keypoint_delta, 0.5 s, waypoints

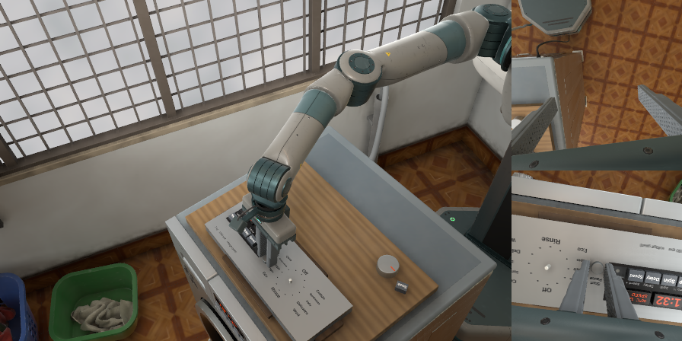R -51 979 575, -8 100 -5, -58 0 82, 23. L 524 781 418, 0 100 0, 65 0 -76, 128. Camera 1049, -6 76 65, 100 8 0

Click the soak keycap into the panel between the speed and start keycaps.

R516482492512500495507501516 L499500500501500500501500500
